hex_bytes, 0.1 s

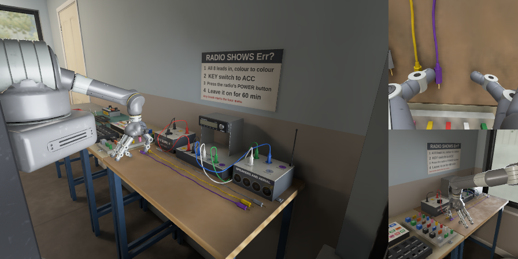R -294 445 1028, 0 100 0, -72 0 -69, 65, tips 0 -45 170, 30 125 157, 0 43 172, -30 122 160. Base. Camera 1323, 0 29 96, 100 -1 0

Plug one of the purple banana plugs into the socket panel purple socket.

8068497F97FE8017C293B800800800800800800800800800800800800800800800
